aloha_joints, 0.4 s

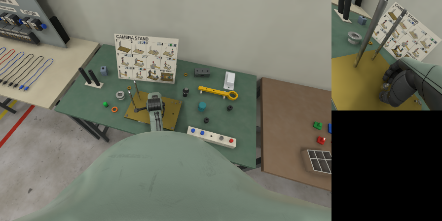R joints -4 2 100 -3 -64 4, 597 43 36, 2 0 -100, 100 0 2, 34, tips 19 29 149, 31 82 150, 8 82 150, -13 51 73. Torso joints 780. Base. Camera 96 -4 882, 49 -3 -87, -6 -100 0
[-0.062, 0.029, 1.754, -0.046, -1.121, 0.068, 0.29, 0.019, 0.029, 0.149, 0.031, 0.082, 0.150, 0.008, 0.082, 0.150, -0.013, 0.051, 0.073, 0.780, 0.000, 0.000, 0.000]

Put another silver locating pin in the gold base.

[-0.058, 0.030, 1.815, -0.042, -1.183, 0.061, 0.38, 0.019, 0.023, 0.149, 0.031, 0.089, 0.150, 0.008, 0.088, 0.150, -0.013, 0.049, 0.079, 0.780, 0.000, 0.000, 0.000]
